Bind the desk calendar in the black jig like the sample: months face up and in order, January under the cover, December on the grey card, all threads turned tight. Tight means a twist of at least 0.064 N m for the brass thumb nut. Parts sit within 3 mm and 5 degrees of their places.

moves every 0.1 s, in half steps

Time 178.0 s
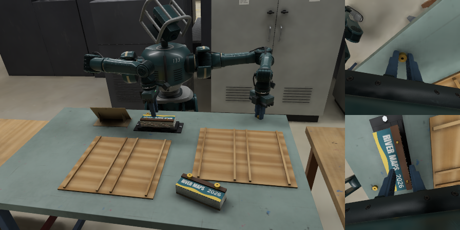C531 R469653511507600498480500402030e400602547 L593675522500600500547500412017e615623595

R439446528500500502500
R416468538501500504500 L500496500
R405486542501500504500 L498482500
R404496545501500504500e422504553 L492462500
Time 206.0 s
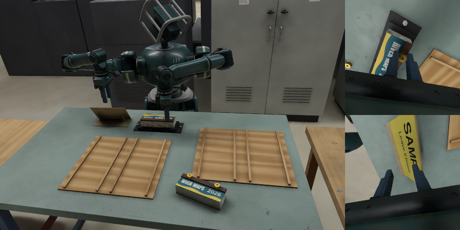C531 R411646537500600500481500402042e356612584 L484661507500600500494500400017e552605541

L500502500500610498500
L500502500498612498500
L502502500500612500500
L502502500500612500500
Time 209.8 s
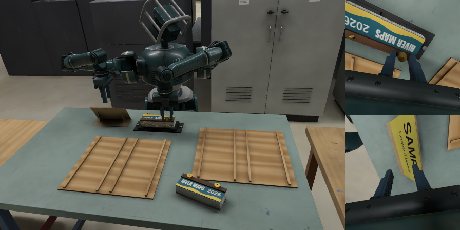C531 R411646537500600500481500402042e356612584 L484661507500600500600500498028e550597545

L500500502502392502500
L498500500502390502500
L498500500502390500500e485472516
L500500500500388500500
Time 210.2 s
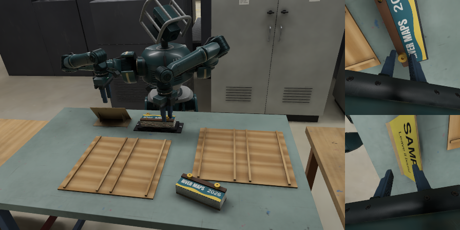C531 R411646537500600500481500402042e356612584 L484661507500600500561500579028e547592547

L500500500500390500500
L500500500502392502500
L498498500502396502472
L500498500500430500500
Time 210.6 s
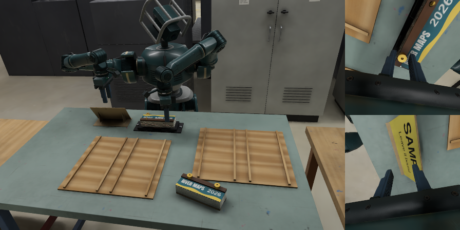C531 R411646537500600500481500402042e356612584 L484661507500600500489500599023e544587550

L500500500500468500500
L500502500500490500500
hold
hold
hold
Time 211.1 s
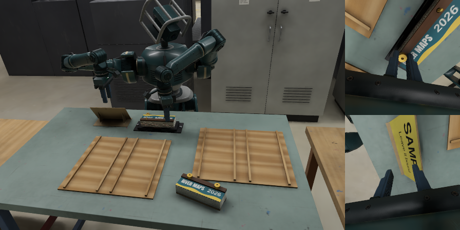C531 R411646537500600500481500402042e356612584 L484661507500600499480501598017e543586551

hold
L500502500500526500500
L500502500500556500500
L500502500500582500500
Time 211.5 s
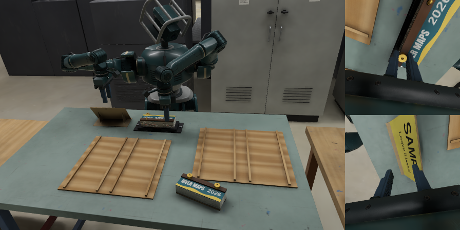C531 R411646537500600500481500402042e356612584 L484661507500600500508500600017e544587550

L500502500500598500500
L502502500498606498500
L502502500498608498500e512520489
L502502500500608498500
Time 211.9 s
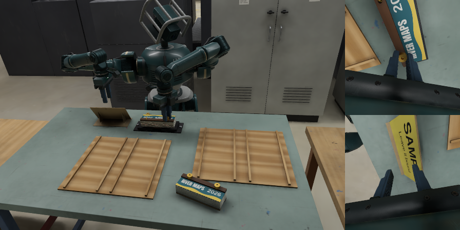C531 R411646537500600500481500402042e356612584 L484661508500600500576500565017e547592547

L502502498500610498500
L502502498498608500500
L502502500498606500500
L502502500498608500500
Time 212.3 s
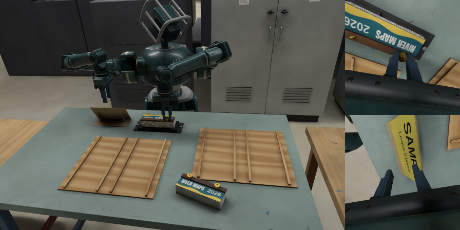C531 R411646537500600500481500402042e356612584 L484661508500600500599500489017e550598544

L502502498498606500500e506518490
L502502498498608500500
L502502498498608500500
L502502500498608498500
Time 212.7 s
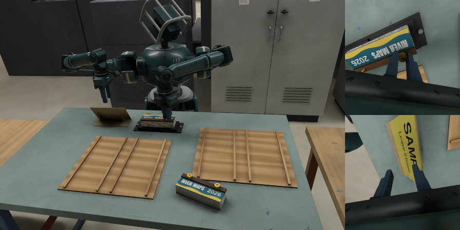C531 R411646537500600500481500402042e356612584 L484661507500600500561500421017e551602543

L502502500500608498500
L502502500500610498500
L502502500500608500500e503514495
L502502500498608500500
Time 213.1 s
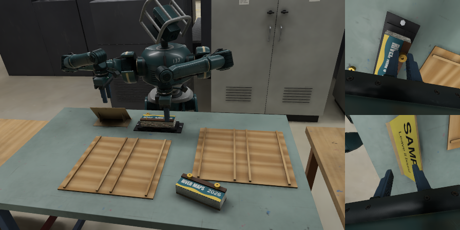C531 R411646537500600500481500402042e356612584 L484661507500600500494500400017e552606541

L502504500498606498500
L502504498500606498500
L502504498500608498500
L502504500498608498500
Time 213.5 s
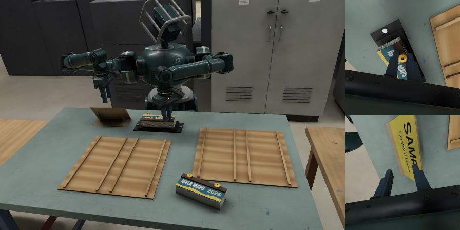C531 R411646537500600500481500402042e356612584 L484661507500600500418500443017e552610540

L502504500498606500500e503510497
L502504500500594500500
L504504499500578498500
L504504499500562498500
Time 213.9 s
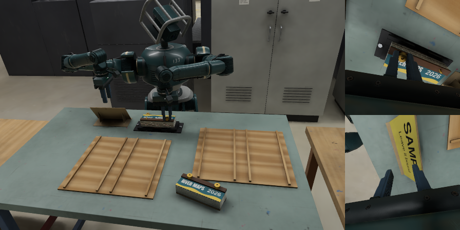C531 R411646537500600500481500402042e356612584 L484661508500600500400500500017e553612539

L504504499500552500500
L504504499500542500500
L503504497500534498500
L504504499500528498500
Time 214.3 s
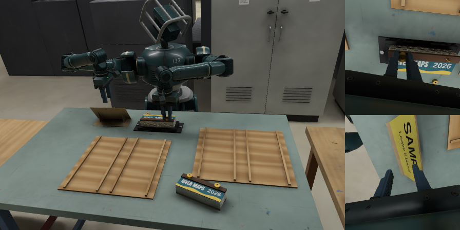C531 R411646537500600500481500402042e356612584 L484661507500600500406500535017e553613539

L504504499500524500500
L504502499500514500500
hold
hold
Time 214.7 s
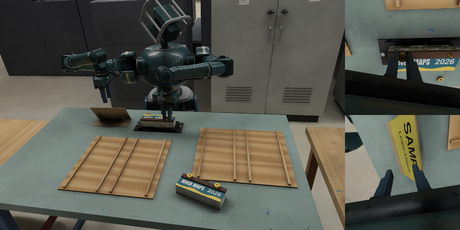C531 R411646537500600500481500402042e356612584 L484661507499600500410500543017e553614539

L504502499500514498500
L504502499500528498500
L504502499500520498500
L504502499500506500500
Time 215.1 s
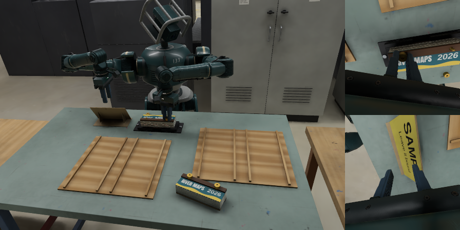C531 R411646537500600500481500402042e356612584 L484661508500600499417500555016e553614539

hold
hold
L504502499500514498500
L504502499500526498500
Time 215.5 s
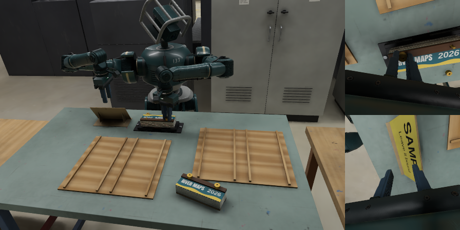C531 R411646537500600500481500402042e356612584 L484661508500600499421500561016e553614539

L502502498500520500500
hold
hold
L504502499500514498500
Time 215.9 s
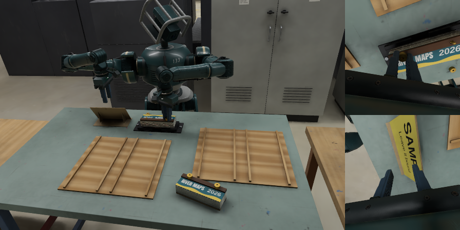C531 R411646537500600500481500402042e356612584 L484661508499600500426500567016e553615538

L504502499500528498500
L504502499500522498500
hold
hold
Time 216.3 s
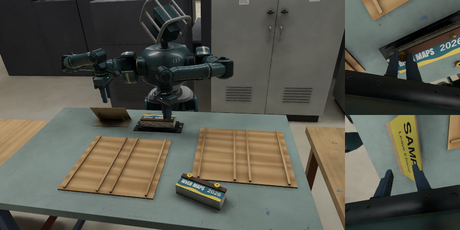C531 R411646537500600500481500402042e356612584 L484661508500600500435500576016e553615538

L502502498500514500500
L502502498500528500500
L502502500500522498500
hold
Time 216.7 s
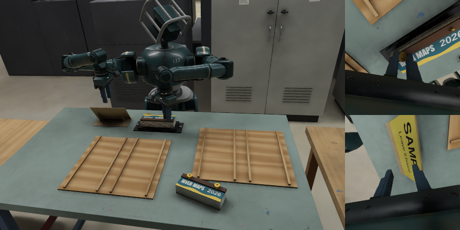C531 R411646537500600500481500402042e356612584 L484661508500600500445500584016e553616538

hold
R517500502500498500500 L502502500500502500514
R536500506500494500500 L502500500
R562500510500490500500 L504484499
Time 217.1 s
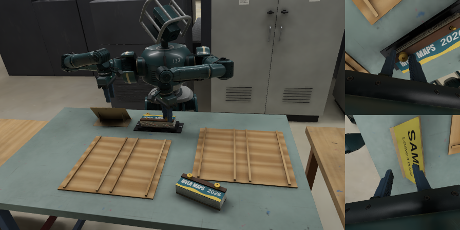C531 R416646538500600500484500401042e358611582 L484661507500600500446500584030e553616538

R585502513500486500500 L505462503e499472506
R598508516500482500500 L522442515
R604518517500482500500e553464443 L544432531500500500520
R600538516e556472442 L566448546
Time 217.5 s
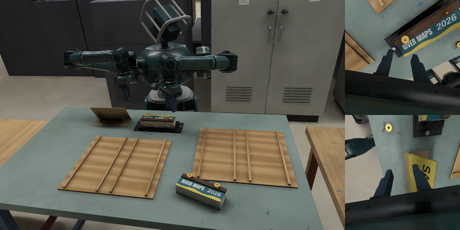C531 R438649542499600500496500400042e367603571 L491649512500600499446501584043e557609541

R589554514500496498500e555484444 L580472555
R581566514e555496444 L588488562
R570568511e554504449 L588498562
R551562507e542508460 L583502557
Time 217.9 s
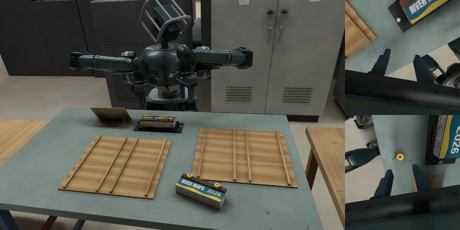C531 R454663544499600500498500400042e379601559 L510646525500600499446501584050e577609549

R528546504 L571502549
R511524502 L556502540
L547502534
R500500500 L542502529
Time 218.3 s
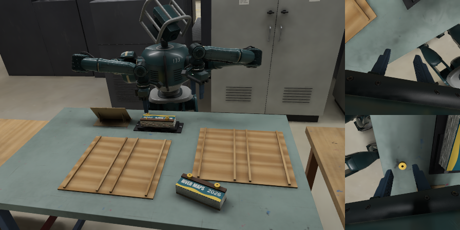C531 R456668545500600499497499400042e383603556 L522646533500600499446500584050e590612557

L536500524
L522500514
hold
L500500500
hold
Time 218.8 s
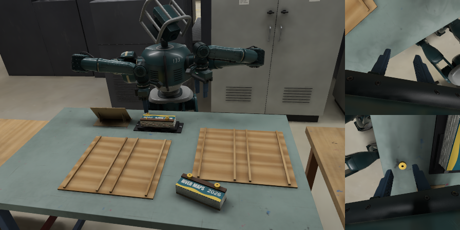C531 R456667545500600499497499400042e383603556 L525646536500600500446500584050e594613561

R500502500
R502514500
R502528500502500500500
R500534500
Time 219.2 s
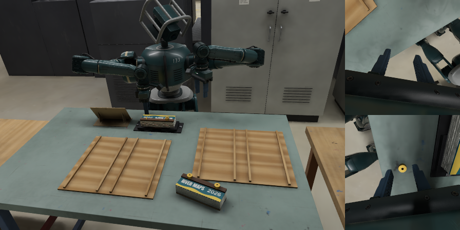C531 R457671545500600500497500400042e383604555 L525646536500600500446500584050e594613561

R500532500
R500520500
hold
R500500500
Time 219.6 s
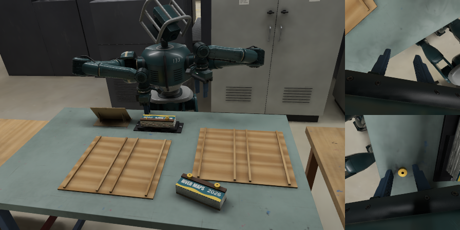C531 R456675545500600500497500400042e383607554 L525646536500600500446500584050e594613561

R500498500500500500467
hold
R500500500
hold
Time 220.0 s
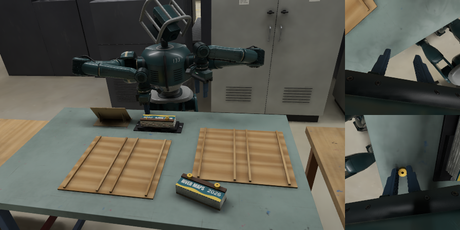C531 R456675545500600500497500400017e383606554 L525646536500600500446500584050e594613561

hold
hold
R500498500
R500482498
R500462492
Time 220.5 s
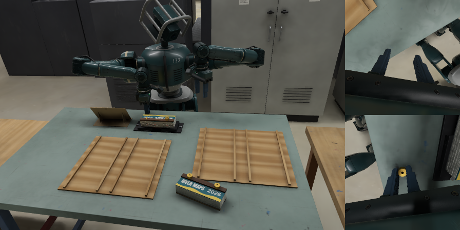C531 R456673545500600500497500400016e383606554 L525646536500600500446500584050e594613561

R499440478
R500426463
R500430447500494500500e512476506
R499444434500486502500e516482498
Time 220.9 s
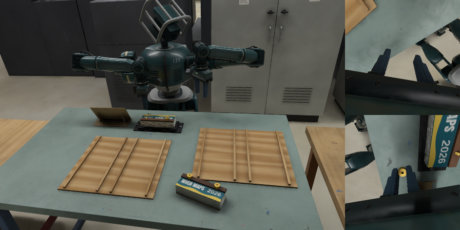C531 R456659537500600500499500400016e384601556 L525646536500600500446500584050e594613561

R498468429500478502500
R497486425498470500500
R497500425498472500500
R498506431498480500500
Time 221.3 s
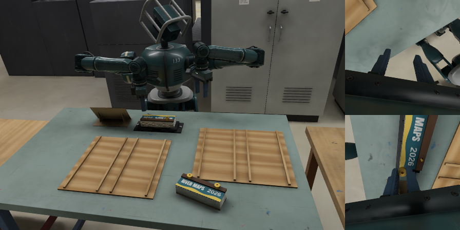C531 R456655521500600501518501402016e388603552 L525646536500600500446500584050e594613561

R499508441498488500500
R498506453
R499504476
R500502492
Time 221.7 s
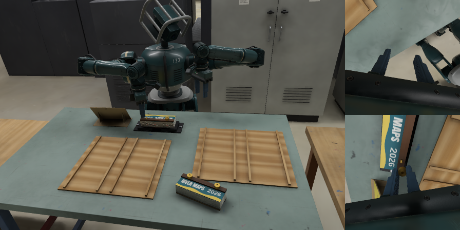C531 R456656511499600500523500403016e391605549 L525646536500600500446500584050e594613561

hold
hold
hold
R504500501
R509500502
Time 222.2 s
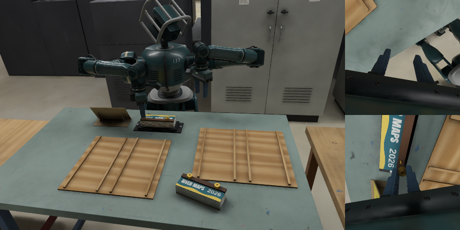C531 R456656511499600500523500403016e392605549 L525646536500600500446500584050e594613561

R511502504
R509502504
R509502504
R509502504
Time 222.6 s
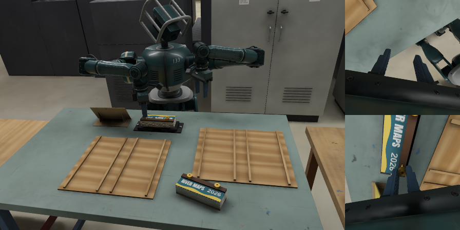C531 R458657512499600500523500403016e393605548 L525646536500600500446500584050e594613561

R509504502
R506506501
R502508500
R500510500
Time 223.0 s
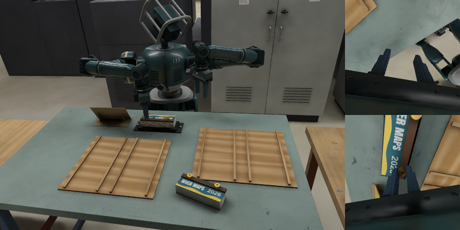C531 R459658512499600500523500403016e394605548 L525646536500600500446500584050e594613561

R500512500
R500512500
R500512500e500500500
R500500500
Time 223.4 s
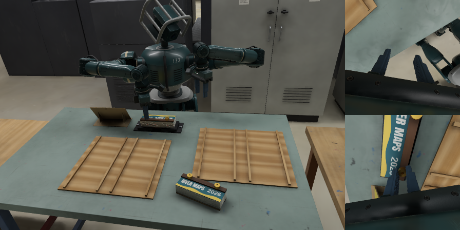C531 R459659512500600499523500403016e394606548 L525646536500600500446500584050e594613561

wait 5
R498504500
R498508500
hold
R500508500502500500500
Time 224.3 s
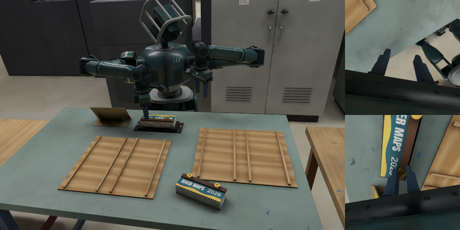C531 R459659512500600499523500403016e394606548 L525646536500600500446500584050e594613561

hold
hold
R498508500500526500500
R498508500500554500500
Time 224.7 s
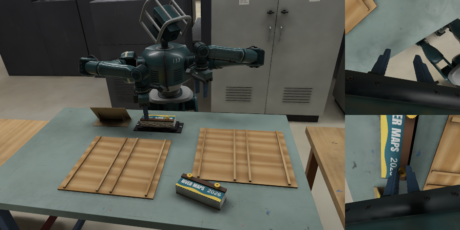C531 R459659512500600499510500401016e394605548 L525646536500600500446500584050e594613561

R498508500502578500500
R498508500502594500500
R500508500502598500500
R498508502502600500500
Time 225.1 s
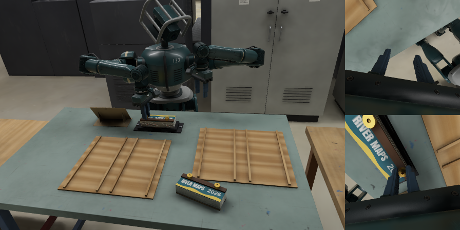C531 R459659512500600500446500416016e394603549 L525646536500600500446500584050e594613561

R498508502502600500500
R500508502502602502500e508480506
R500508502502600502500e510476508
R500508502502602500500
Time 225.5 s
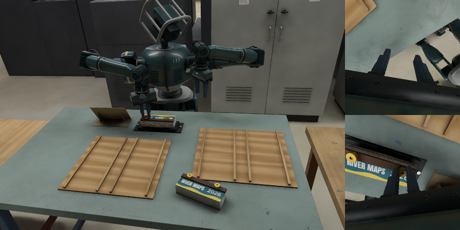C531 R459659512500600500403500476016e395599550 L525646536500600500446500584050e594613561

R500508502502602500500
R500508502502600500500
R500508502502602500500
R500508502502600500500
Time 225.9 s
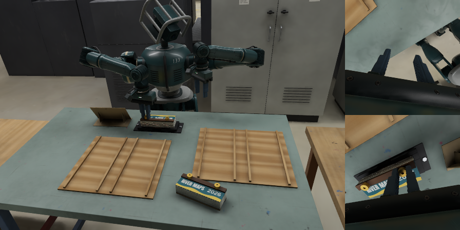C531 R459659512500600500413500549016e396595552 L525646536500600500446500584050e594613561

R502508502502600500500e514474509
R502508502502600500500
R502508502500600500500
R502508502500598500500
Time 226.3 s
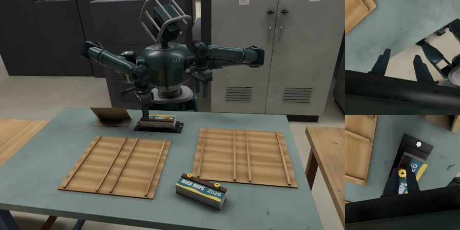C531 R459659512500600499468501595016e399590554 L525646536500600500446500584050e594613561

R502508502502586500500
R502508502502568500500
R502508502502538500500
hold
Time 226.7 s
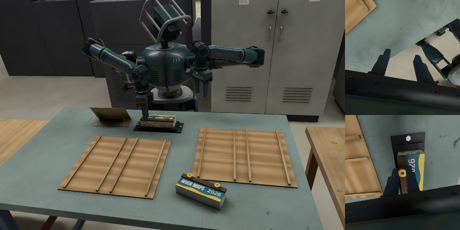C531 R459659512500600500508500600016e401587556 L525646536500600500446500584050e594613561

hold
R502506502500494500512
R502504502500480500500
R502500500500444500500
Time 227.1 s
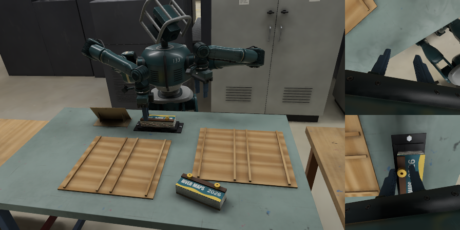C531 R459660512499600500496500600028e401587555 L526646536500600500446500584050e594613561

R500498500500408500500
R500500500500392500500
R500500498500390500500e488522491
R500500498500390500500
